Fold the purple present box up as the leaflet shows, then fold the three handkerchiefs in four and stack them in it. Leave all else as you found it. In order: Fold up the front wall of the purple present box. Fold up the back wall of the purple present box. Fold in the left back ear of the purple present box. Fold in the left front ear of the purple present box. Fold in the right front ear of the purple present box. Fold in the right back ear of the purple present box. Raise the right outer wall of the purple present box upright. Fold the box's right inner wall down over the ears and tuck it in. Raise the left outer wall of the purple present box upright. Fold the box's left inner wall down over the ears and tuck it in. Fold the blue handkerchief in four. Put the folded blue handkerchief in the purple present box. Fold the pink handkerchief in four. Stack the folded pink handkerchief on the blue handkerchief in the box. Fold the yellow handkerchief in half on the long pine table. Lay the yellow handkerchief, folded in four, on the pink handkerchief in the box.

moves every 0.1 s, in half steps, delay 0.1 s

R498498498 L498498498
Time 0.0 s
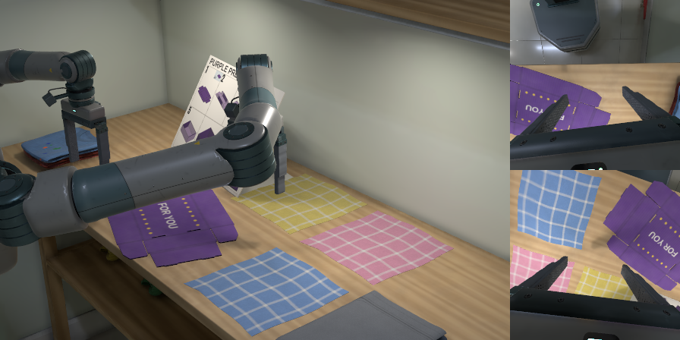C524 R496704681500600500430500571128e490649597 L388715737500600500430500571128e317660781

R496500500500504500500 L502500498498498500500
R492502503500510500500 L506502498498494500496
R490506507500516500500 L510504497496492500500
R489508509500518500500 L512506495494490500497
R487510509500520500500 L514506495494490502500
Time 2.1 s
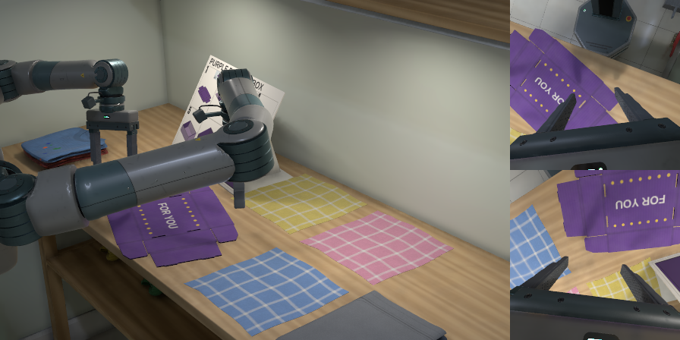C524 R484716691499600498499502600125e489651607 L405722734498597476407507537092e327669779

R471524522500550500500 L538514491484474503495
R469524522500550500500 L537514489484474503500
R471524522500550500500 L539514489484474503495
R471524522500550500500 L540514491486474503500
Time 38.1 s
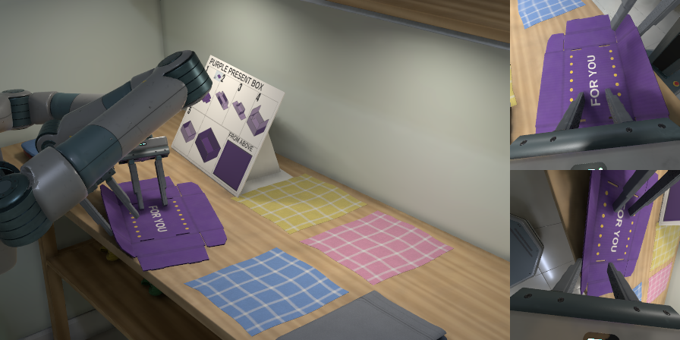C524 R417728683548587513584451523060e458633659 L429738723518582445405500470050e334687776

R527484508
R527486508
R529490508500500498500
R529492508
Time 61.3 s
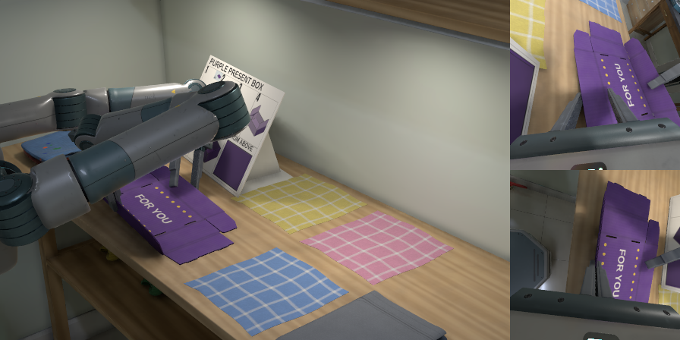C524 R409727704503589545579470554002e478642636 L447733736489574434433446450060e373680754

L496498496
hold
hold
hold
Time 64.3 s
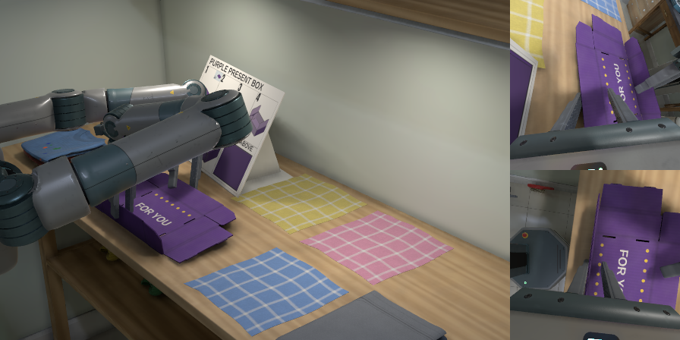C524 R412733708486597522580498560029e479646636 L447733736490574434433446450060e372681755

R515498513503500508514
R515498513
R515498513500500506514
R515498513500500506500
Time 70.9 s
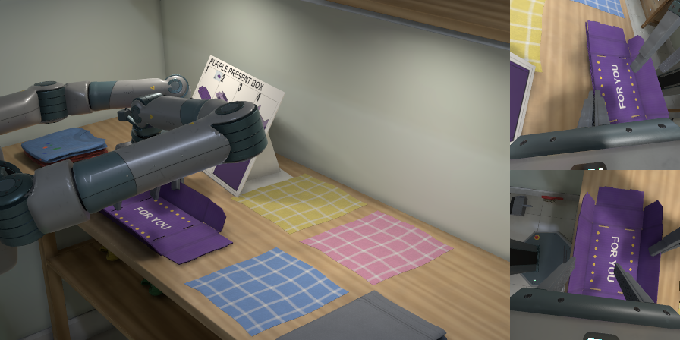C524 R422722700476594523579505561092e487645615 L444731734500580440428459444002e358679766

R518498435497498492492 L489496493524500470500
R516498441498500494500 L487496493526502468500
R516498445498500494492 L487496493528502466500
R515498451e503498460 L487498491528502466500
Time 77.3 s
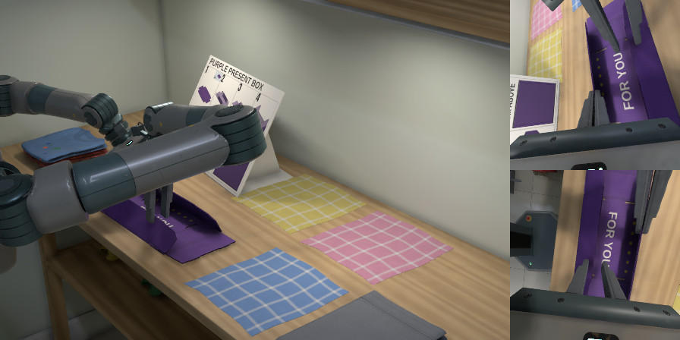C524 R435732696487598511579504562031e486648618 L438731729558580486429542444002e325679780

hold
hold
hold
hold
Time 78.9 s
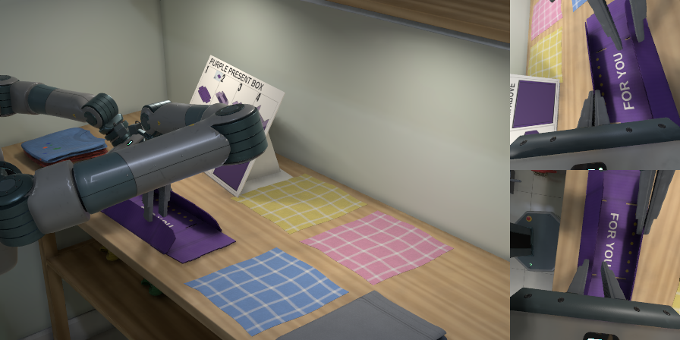C524 R433730695487598512579503562029e486647617 L438731730558580486429542444002e324678780

R472484476
R470488476
R468492476
R468496474
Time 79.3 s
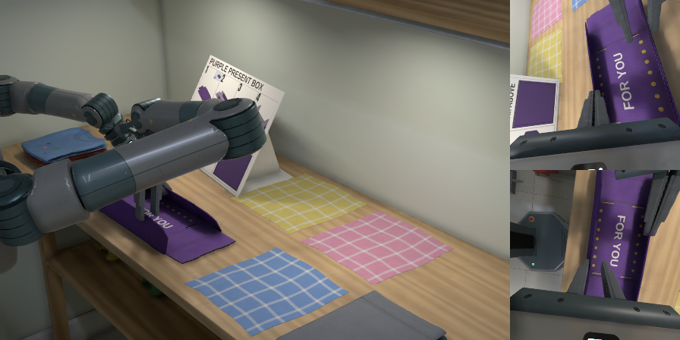C524 R429728691488598512579502562029e486644616 L438731729558580486429542444002e324678780

R468500474500500500516 L500498498
R472502474
R478504473500500500527
R486502475
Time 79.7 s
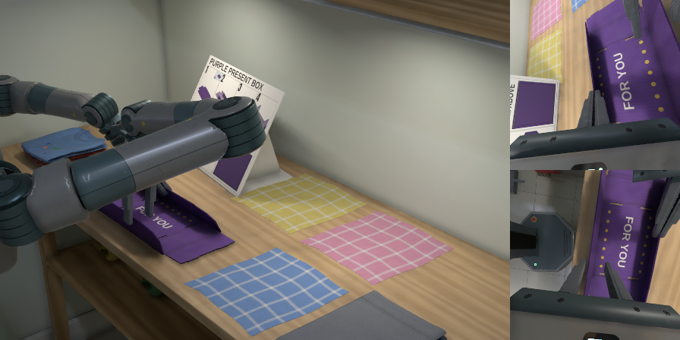C524 R424728688488598512579502562059e486643616 L438731729558580486428542444002e324678780

R495502478
hold
hold
hold
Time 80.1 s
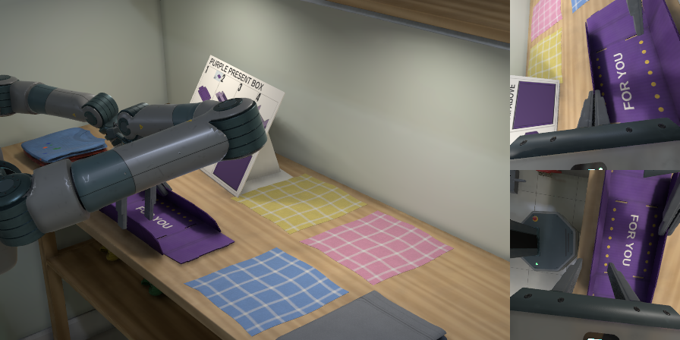C524 R423728685488598513579502562060e486643614 L438731729558580486428542444002e324678780

hold
R496504502506500496492
R495512508511500491500e499498508
R489520515521500485492e497500516
R487524519525498482500e494502524
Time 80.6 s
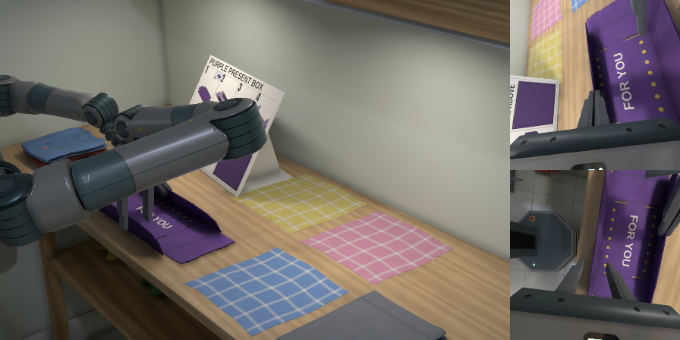C524 R423729685490598516579498561044e486643615 L438731729558580485428542444002e324678780

R485524519527498482492
R487520515523498484500
R493512511512500493492
R496504506502500502500
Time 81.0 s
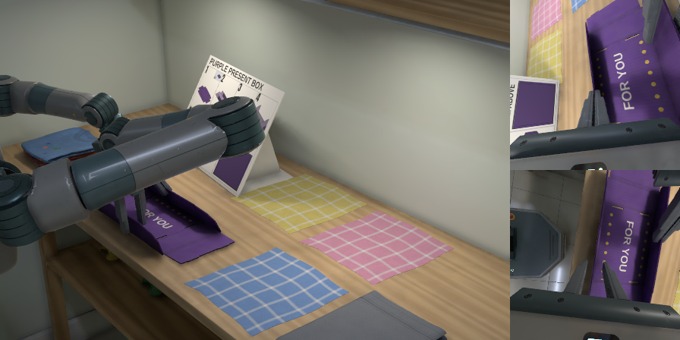C524 R421733688499596529577482561028e485644619 L438731729558580486428542444002e324678780

R500500502498500506492
R500498500498500506500
R500498500498500502492
hold
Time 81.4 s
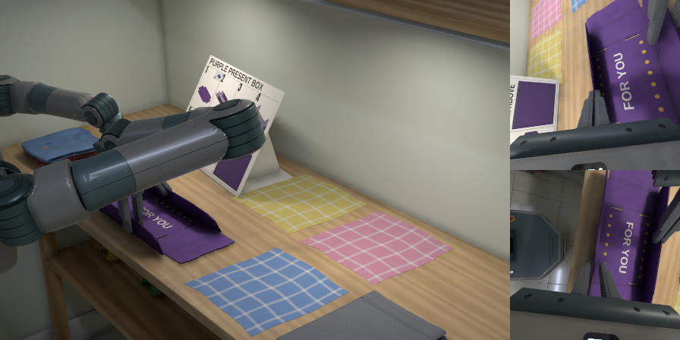C524 R421734689497596528578484561012e486645618 L438731729558580485428542444002e324678780

R498498498500500500495
hold
R498500498500500500497
R498500498500500500500
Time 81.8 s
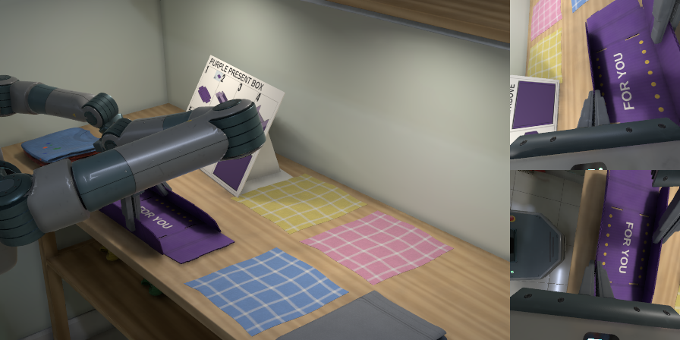C524 R421733689497596528578484561004e486645618 L438731729558580486428542444002e324678780

hold
hold
L494502496500500500518
L487506491498500502533
L479506485494500506500
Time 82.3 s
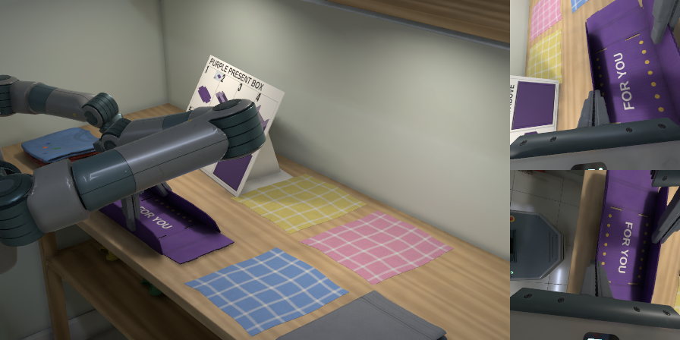C524 R421733689498596528578484561002e486645619 L438731729558580485428542444003e324678780

L475502482491500513506
L475500482487500517500
L479496481485500519500
L481496483487500517500
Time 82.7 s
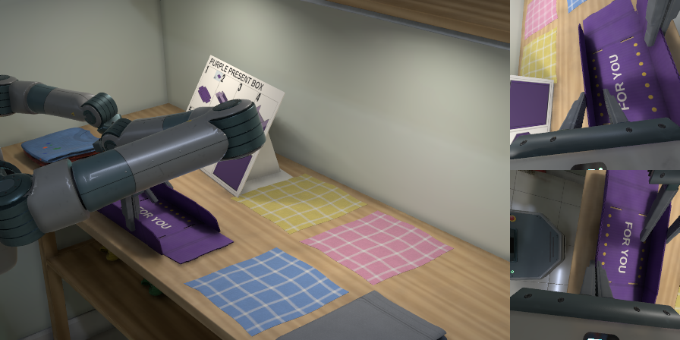C524 R421733689497596528577484561002e486645618 L435732727555582483427537443041e324678780

L483496483489500515500
R502500500 L485500485
L487504487
L489506489
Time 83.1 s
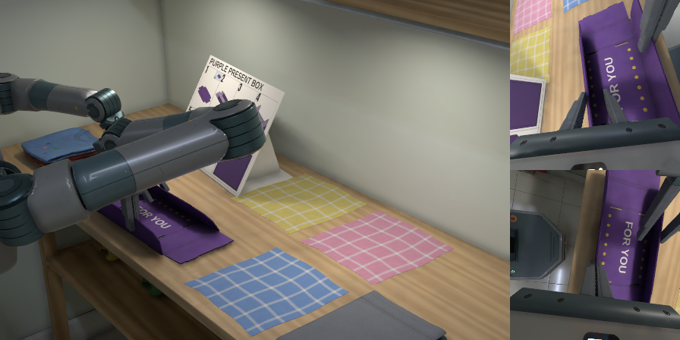C524 R421733689496596528577485562002e486645618 L433731725547585477424526440041e325677780

L489506489
hold
hold
hold
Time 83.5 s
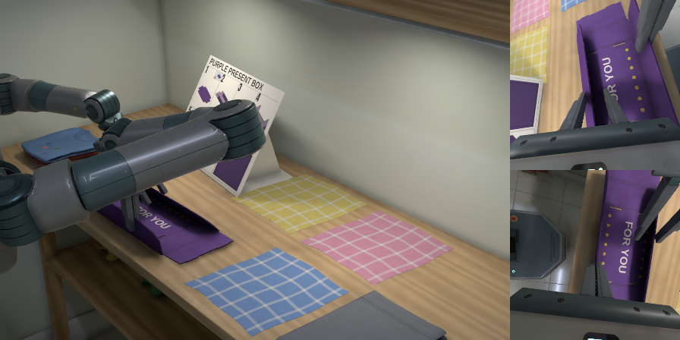C524 R420733689496596528577485562002e486645618 L431732724547585477424525440041e325677780

hold
L496502494
L496506494
L493508492
L493510492
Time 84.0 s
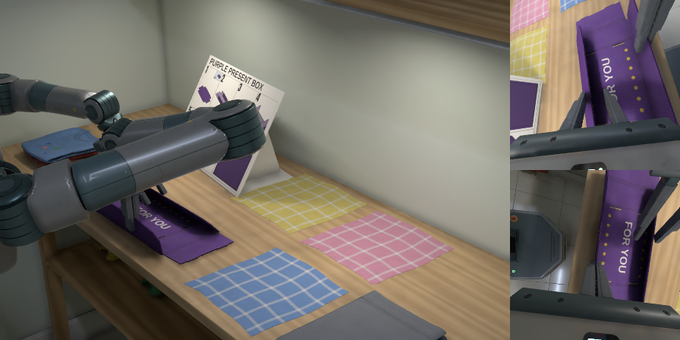C524 R420733689496596528577485562002e486645618 L431733724547585477424525440041e325677780

L493510492
L493510492
L496510494
L496510494
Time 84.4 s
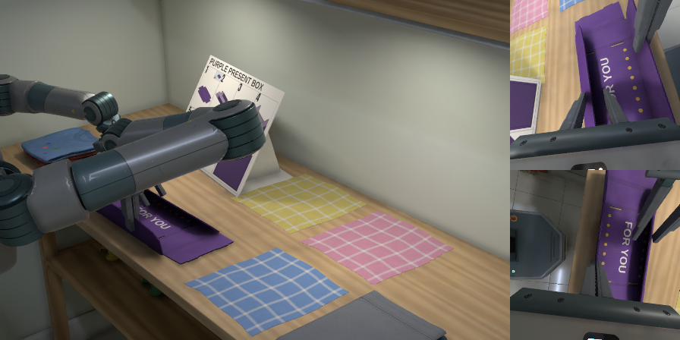C524 R420733689496596528577485562002e486645618 L430733724547585477424526440041e324678780

hold
hold
hold
hold
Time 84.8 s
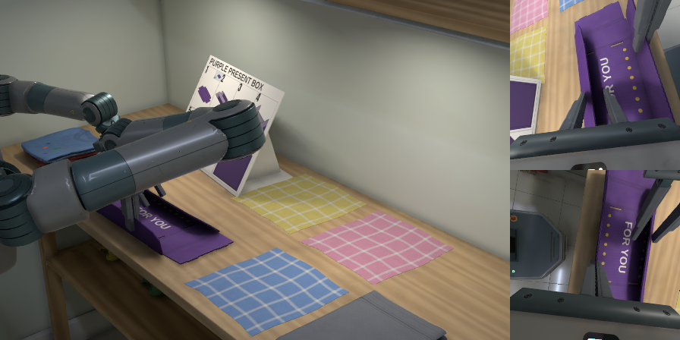C524 R420733689496596528577485562002e486645618 L430733724547585477424526440041e324678780

L498496498496500504500
L500484502494498506500
L504474506493498509500
L509466511493498511500
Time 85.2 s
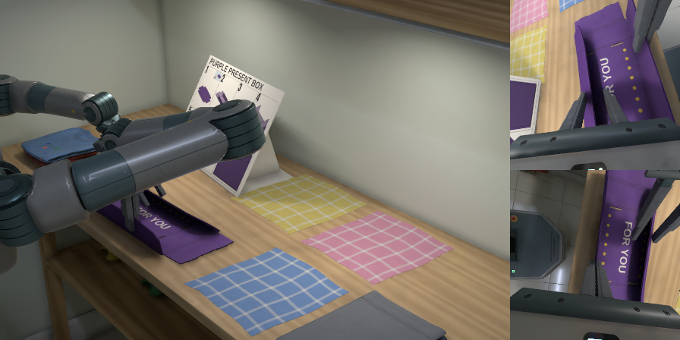C524 R420733689496596528577485562002e486645618 L430733724546585476424525440041e324678780

L519466517489498515500
L528468524487498519500
L534470536488498523500
L533470548492500525497
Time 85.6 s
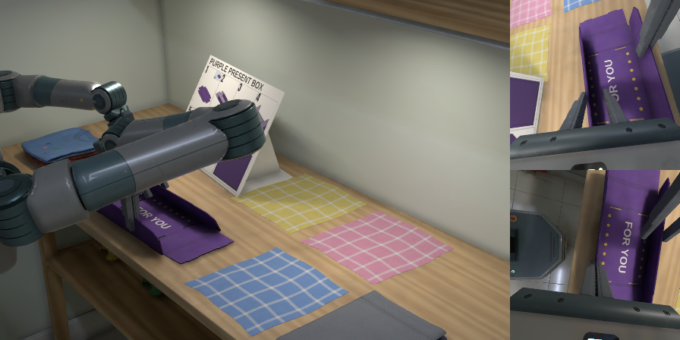C524 R421733689497596528577485562002e486645618 L433728726541587472423516438040e328675779

L526470562496500524500
L517472573499500522483
L502476582503498518500
L490480589507498514488e512468495
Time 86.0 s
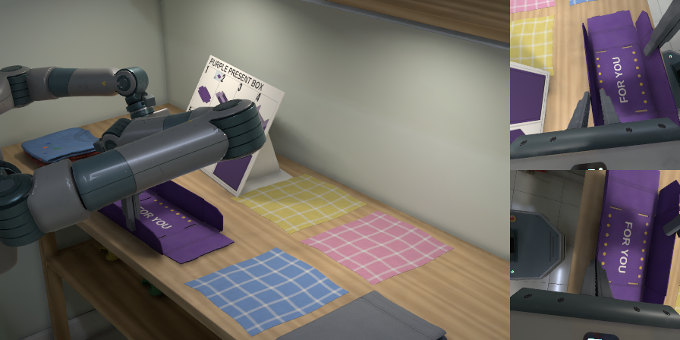C524 R421733689497596528578485561002e486645618 L438724735529591469422503438020e336671777

Re500500500 L478486592511498511500e494474500
L470496592513500509493e488478503
L466510585513500509500e484494505
L465528577511500507500e488504505
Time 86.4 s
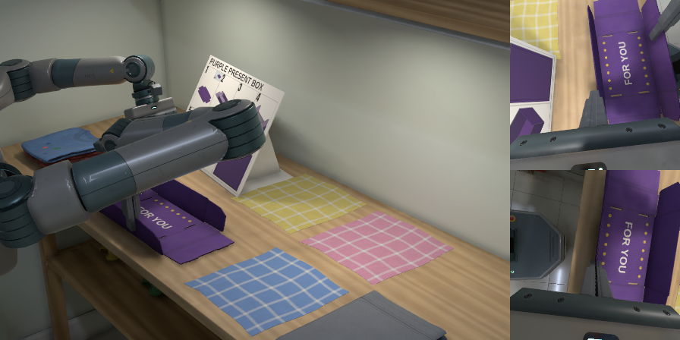C524 R421733689497596528578484561002e485645618 L435722749522594473422500437000e336667776

L472540558509500507500
L477546542508500505500
L484544523
L487544511
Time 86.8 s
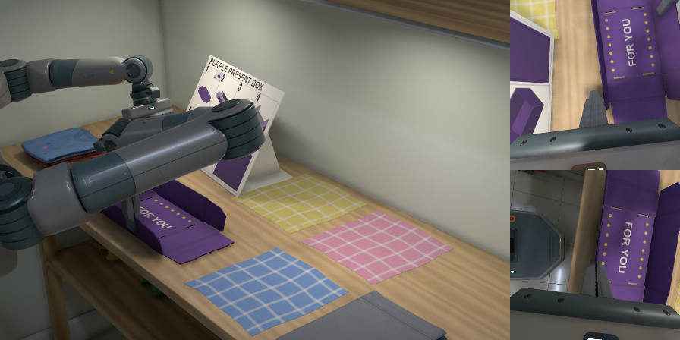C524 R421733689497596528578484561002e485645618 L431727760518596477422500437000e333668777

L490544503
L492540499
L494528496
hold
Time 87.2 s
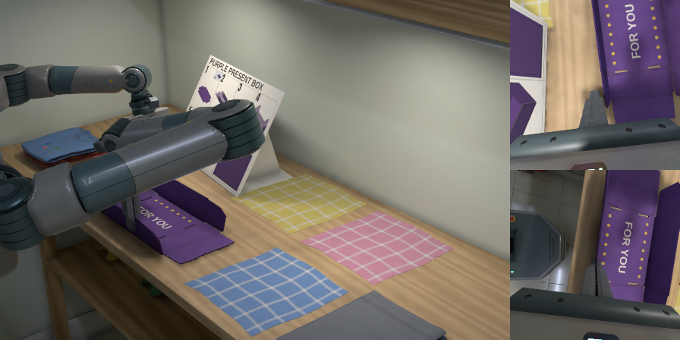C524 R421733689497596528578484561002e485645618 L429734762518596479422500437000e332671778

hold
hold
hold
L500500494500502500500
L497502488500504500500
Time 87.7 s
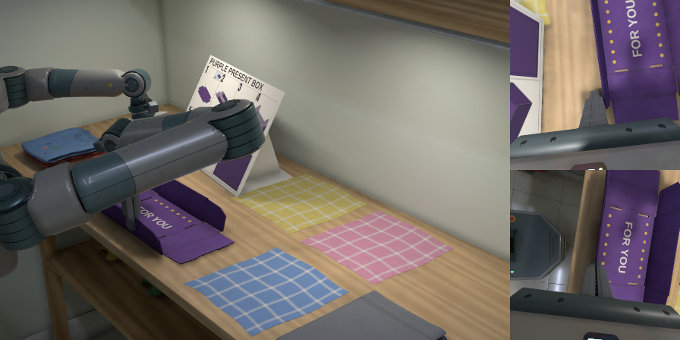C524 R421733689497596528578484561002e485645618 L429736761518596479422500437000e331672778

L487502479e496494502
L474500474e484498503
L464498474e470494508
L460500475
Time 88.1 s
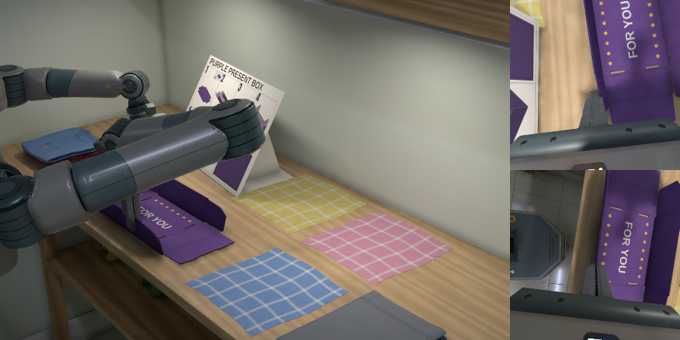C524 R421733689497596528578485561002e485645618 L427737759517596478421500439000e330671778

L460500473
L460500469
L465500458
L470500448
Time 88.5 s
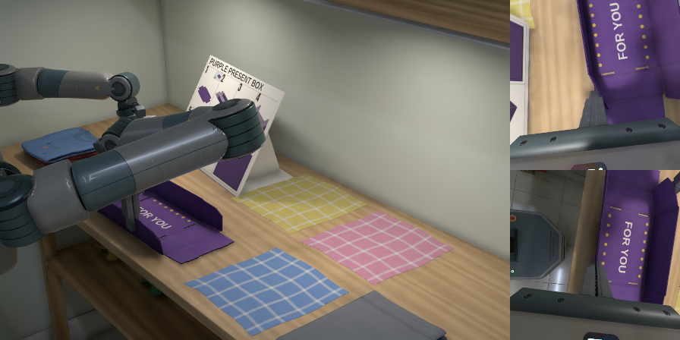C524 R421733689497596528577485562002e485645618 L421737754518596479421501438000e325671780

L482500439
L494498434
L506498435
L514498441
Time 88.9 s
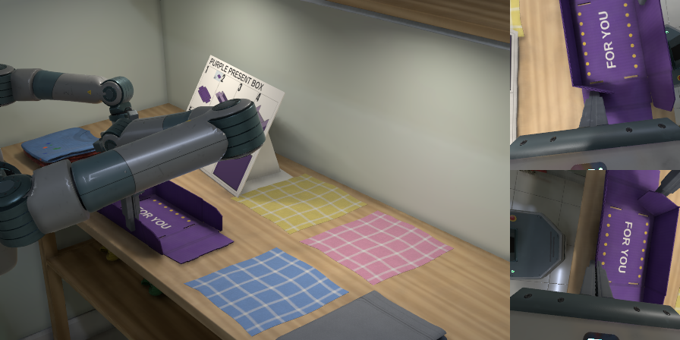C524 R421733689497596528577485561002e485645618 L418737746518596479421501438000e323671780

L521498450
L525498458
L528498466
L526498474
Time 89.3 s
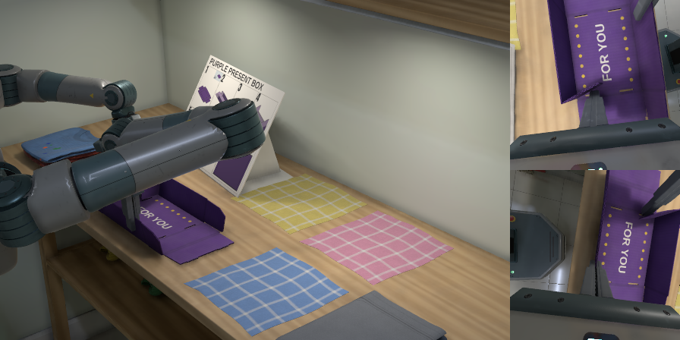C524 R421733689497596528578485561002e485645618 L421737739517596479421501439000e328671779

L523498480
L517498489
L512498493
hold
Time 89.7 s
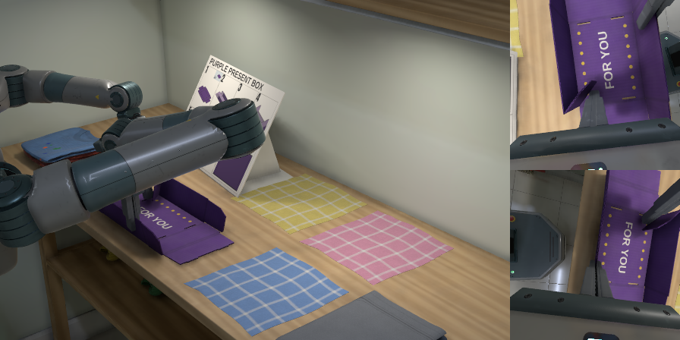C524 R421733689497596528578485561002e485645618 L425737735517596478421500439000e333671778

hold
hold
L487498509
L471498520
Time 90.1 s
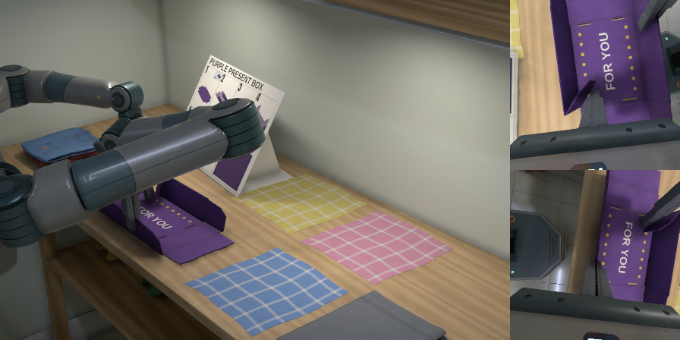C524 R421733689497596528578484561002e485645618 L426737735517596478421500439000e334671777

L456498533
L447498542
L437496550e433496517
L430496557
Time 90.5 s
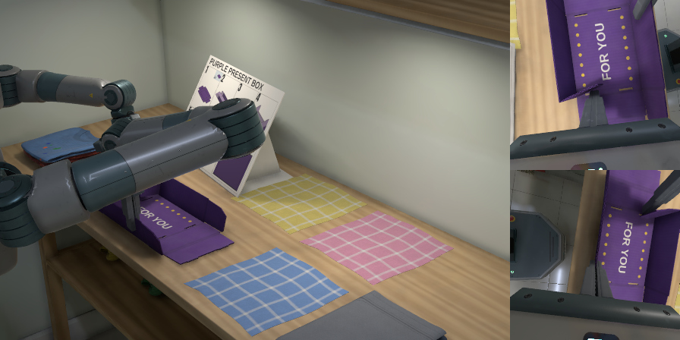C524 R421733689497596528578484561002e485645618 L419737740517596478421501439000e327671779

L415492554
L399492541
L381492518
L369492493
